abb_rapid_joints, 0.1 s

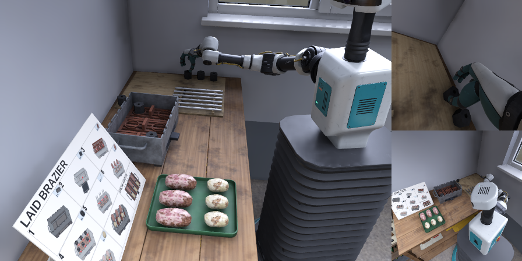R joints 17 64 74 23 -55 52, 471 -746 889, 16 -22 -96, 55 -79 27, 45, tips 15 17 125, 24 76 126, 6 77 125, -10 40 66, -21 39 60. Torso joints 256. Base. Camera 633 838 1561, -12 -82 -57, -99 12 3
MoveAbsJ [16.9,64.4,74.4,23.5,-55.3,52.3], vmax, fine, tool0;
g_MoveTo 45.2;
Set_thumb [14.7,16.5,124.6];
Set_index [23.6,76.4,125.7];
Set_middle [5.9,77.1,125.4];
Set_ring [-9.7,40.1,66.3];
Set_little [-21.0,38.8,59.7];
Set_torso [256.0];
Set_base [0.0,0.0,0.0];

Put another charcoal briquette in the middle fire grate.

MoveAbsJ [21.5,61.0,67.8,19.2,-55.0,51.4], vmax, fine, tool0;
g_MoveTo 45.7;
Set_thumb [14.0,16.7,124.6];
Set_index [23.6,76.6,125.6];
Set_middle [5.9,76.9,125.3];
Set_ring [-9.7,40.1,65.6];
Set_little [-20.8,38.7,59.7];
Set_base [0.0,-0.1,0.0];
